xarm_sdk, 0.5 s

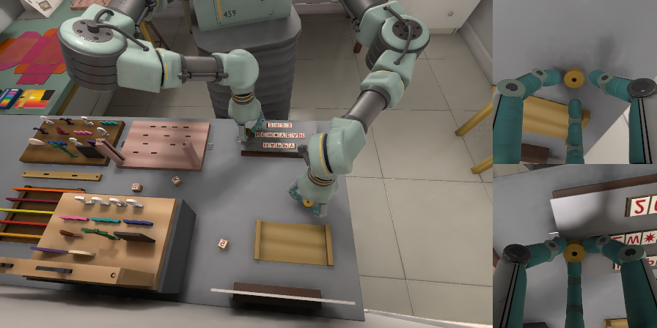R 342 -52 48, -1 0 -100, 80 60 -1, 22, tips 0 -19 146, 16 10 145, -16 9 145. L 598 74 37, 0 1 -100, -59 81 1, 39, tips 0 27 147, 24 -14 147, -24 -14 147. Base. Camera 794 -93 640, -49 3 -87, 17 98 -7
right.set_servo_cartesian([341.9, -52.4, 48.1, -179.7, -0.3, 126.7])
right.set_gripper_position(129)
right.move_thumb(0.0, -18.8, 146.2)
right.move_index(16.4, 9.6, 145.3)
right.move_middle(-16.5, 8.8, 145.4)
left.set_servo_cartesian([597.9, 74.0, 37.4, 179.7, 0.1, -143.8])
left.set_gripper_position(235)
left.move_thumb(0.0, 27.4, 146.5)
left.move_index(23.8, -14.3, 146.7)
left.move_middle(-24.3, -13.7, 146.8)
base.move(0.0, 0.0, 0.0)

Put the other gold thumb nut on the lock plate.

right.set_servo_cartesian([341.8, -52.7, 47.6, -179.7, -0.3, 126.7])
right.set_gripper_position(41)
right.move_thumb(0.0, -8.9, 141.2)
right.move_index(6.5, 3.2, 140.2)
right.move_middle(-6.3, 0.9, 139.6)
left.set_servo_cartesian([598.5, 73.3, 23.8, 179.9, 0.3, -143.9])
left.set_gripper_position(236)
left.move_thumb(0.0, 27.5, 146.5)
left.move_index(23.9, -14.4, 146.7)
left.move_middle(-24.4, -13.7, 146.7)
base.move(0.0, -0.1, 0.0)
